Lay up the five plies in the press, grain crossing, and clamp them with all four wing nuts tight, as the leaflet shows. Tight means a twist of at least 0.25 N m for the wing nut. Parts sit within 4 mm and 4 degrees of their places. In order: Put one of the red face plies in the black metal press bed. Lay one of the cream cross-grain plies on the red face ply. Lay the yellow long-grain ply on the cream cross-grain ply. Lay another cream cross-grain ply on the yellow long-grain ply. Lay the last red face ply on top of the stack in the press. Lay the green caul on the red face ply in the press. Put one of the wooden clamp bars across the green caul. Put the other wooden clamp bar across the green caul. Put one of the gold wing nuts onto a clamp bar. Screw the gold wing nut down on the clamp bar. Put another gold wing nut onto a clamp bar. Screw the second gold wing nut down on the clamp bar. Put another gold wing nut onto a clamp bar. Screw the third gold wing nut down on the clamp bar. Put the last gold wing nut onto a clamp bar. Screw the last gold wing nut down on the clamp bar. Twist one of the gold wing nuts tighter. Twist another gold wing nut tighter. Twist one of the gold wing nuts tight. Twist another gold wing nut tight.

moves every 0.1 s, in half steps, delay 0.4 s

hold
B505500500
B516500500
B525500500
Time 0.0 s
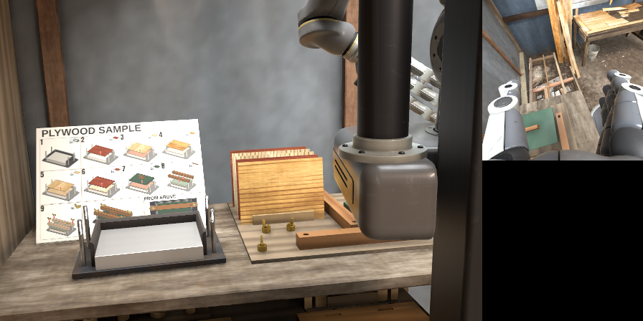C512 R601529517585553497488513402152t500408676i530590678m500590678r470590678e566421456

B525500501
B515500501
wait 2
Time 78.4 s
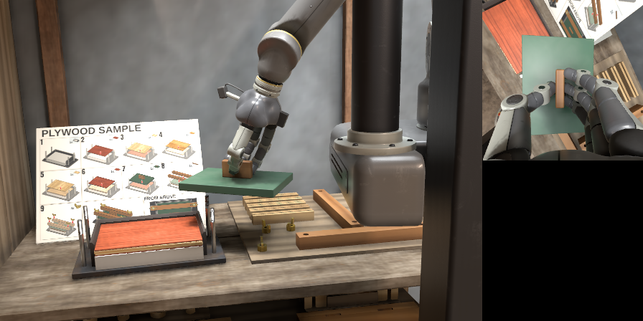C512 R496565532464591520535494593010t500477675i530510678m500510678r470510678e587435486

R403492474500472500500e456544534
R405504474500472502500e448548532
R411520474502472502500e444556533
R427536479502476502500e447558530
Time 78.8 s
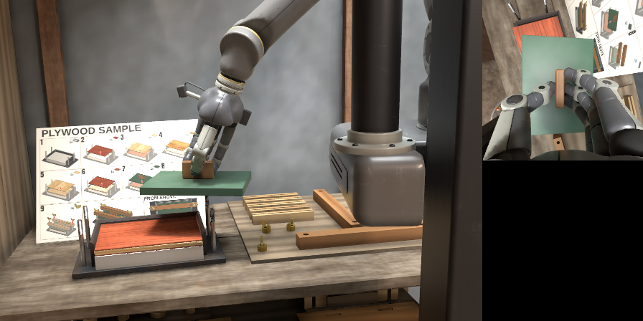C512 R472563524461591510511494599010t500477675i530510678m500510678r470510678e578445495

R446546485500482502500
R469550492500488502500
R491548496
R502536498
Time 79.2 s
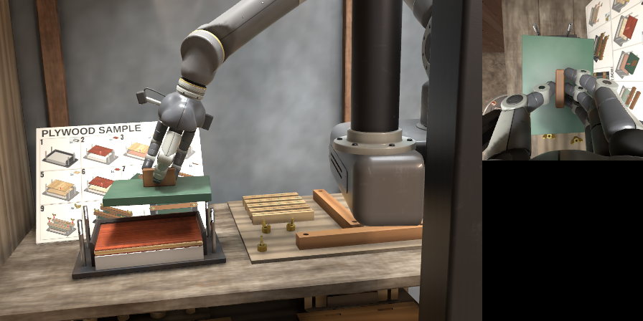C512 R452568519459591501490494599010t500477675i530510678m500510678r470510678e565457502

hold
R502500500
R502496500
hold
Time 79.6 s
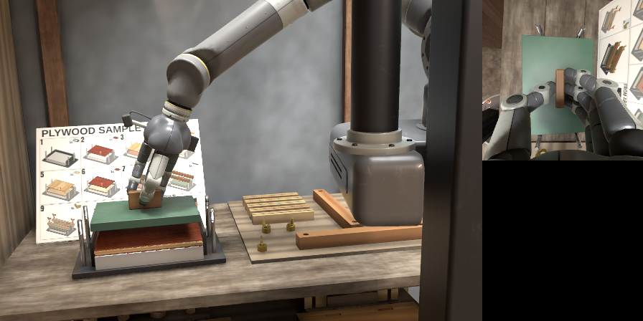C512 R448579517459591499485494599010t500477675i530510678m500510678r470510678e560464505

hold
hold
R504496501
hold
hold
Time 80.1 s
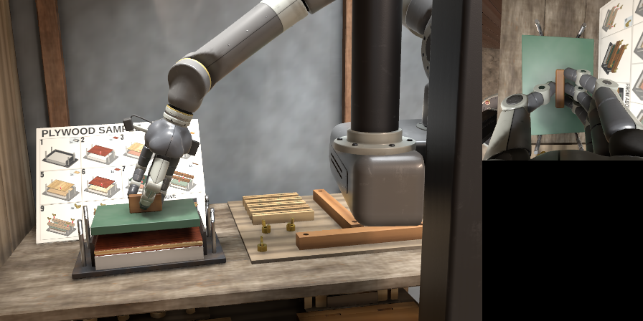C512 R448579517459591499485494599010t500477675i530510678m500510678r470510678e560464505

R500496498
hold
R500500500
R502510500502500498500
R504522501504500499500
R502522500
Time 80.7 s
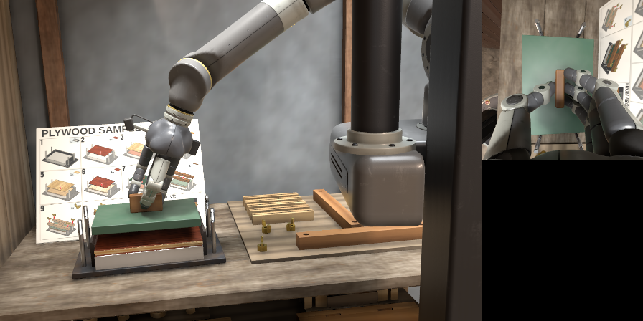C512 R448579517459591499485494599010t500477675i530510678m500510678r470510678e560464505

R502516502
R502512500
R502512498
R500506498t500524490m500484493
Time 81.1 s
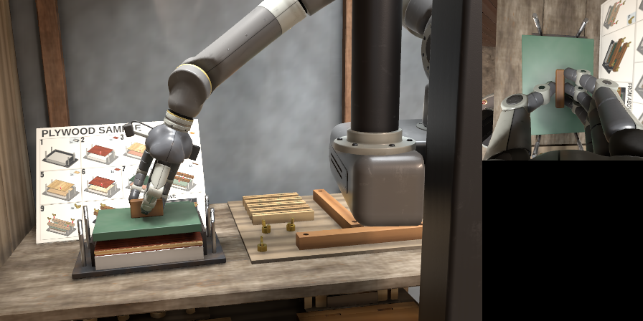C512 R448584518459591501485492599010t500477675i530510678m500510678r470510678e558465505

hold
R502496500
hold
hold
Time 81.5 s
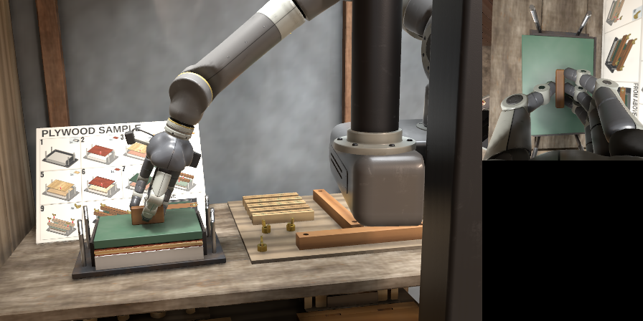C512 R448587518459591501485492599010t500477675i530510678m500510678r470510678e557467506

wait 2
R500500500t500514495i500492497m500491496r500493497
Rt500501500i500499500m500499500r500499500
Rt500499500i500501500m500501500r500501500
Rt500498500i500503500m500503500r500503500
Rt500497499i500504499m500504499r500504499
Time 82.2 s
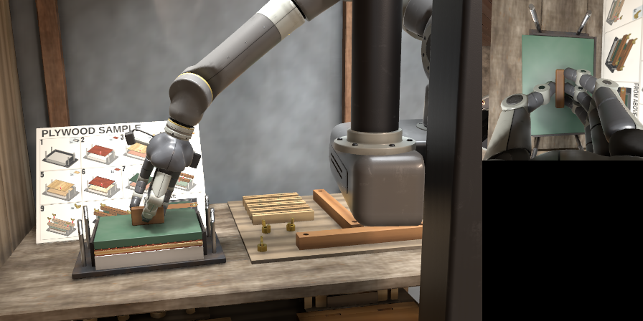C512 R448587518459591501485492599010t500477675i530510678m500510678r470511678e557467506

Rt500494500i500510500m500510500r500510500
Rt500493500i500511500m500511500r500511500
Rt500497500
Rt500501500
Rt500504500i500502500m500502500
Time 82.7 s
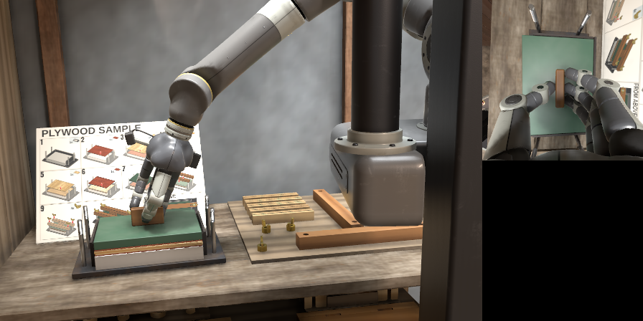C512 R448587518459591501485492599017t500474676i530514678m500514678r470514678e557467506

Rt500504500
hold
hold
hold
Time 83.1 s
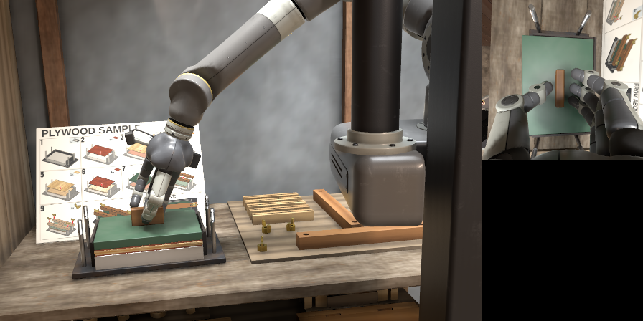C512 R448587518459591501485492599031t500469676i530524678m500524678r470524678e557467506

R502472498t500492500i500508500m500508500r500508500e509486496
R508446500500500498500t500490500i500510500m500510500r500510500e520472492
R533442501501500496500r500509500e533460488
R559454500502502492500e544456485
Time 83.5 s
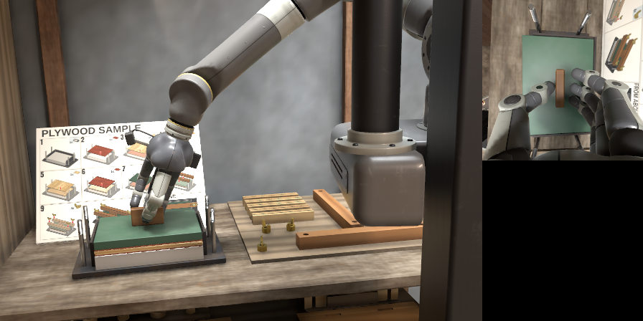C512 R448587518459591501485492599028t500473676i530524678m500524678r470524678e557467506

R580474500500502490500e550460486
R592492500500500488500e552464486
R600504502500500488500
R600508502500500488500
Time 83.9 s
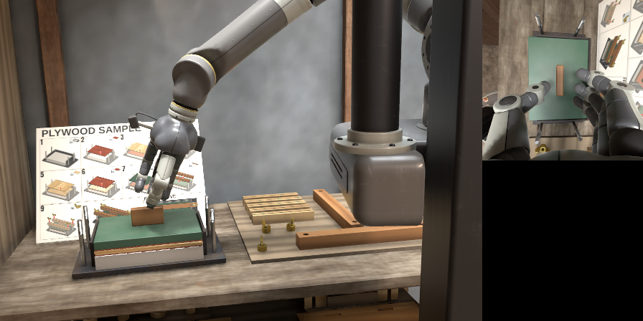C512 R456576518462592502486492599046t500464676i530534678m500534678r470534678e564458503

R600510502500500488500
R602512500500500488500
R602512500501502486500e544478483
R600510502501502486500
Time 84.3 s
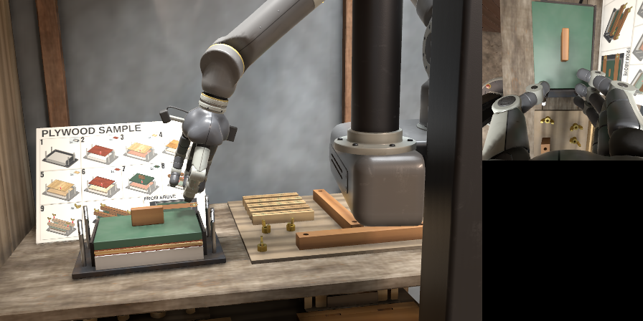C512 R477575519470595504485492599048t500463676i530534678m500534678r470535678e575450499

R598512502500500488500
R598514502500500488500
R600518502501502486500
R598518502501502486500e530486482
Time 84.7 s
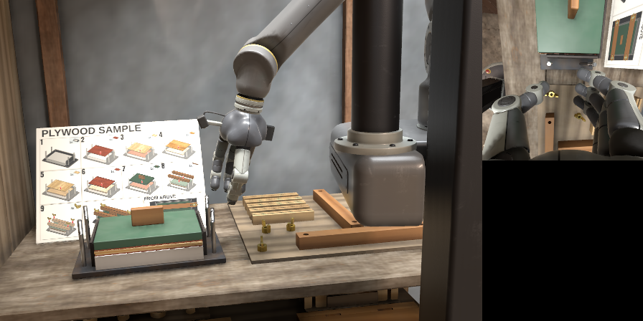C512 R499578519478598505485492599048t500463676i530534678m500534678r470535678e585445495

R598520502500500488500e532490484
R598522502502500488500e526490485
R598522502502502488500
R592522500500502488500
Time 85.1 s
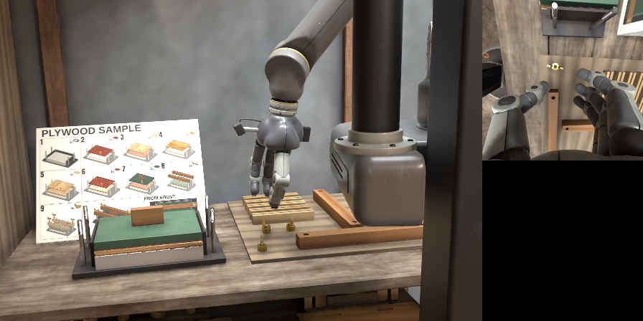C512 R522581520487599506485492599048t500463676i530534678m500534678r470535678e593440491

R569528500500500490500
R543534501502500492500
R518524500501500496500
hold
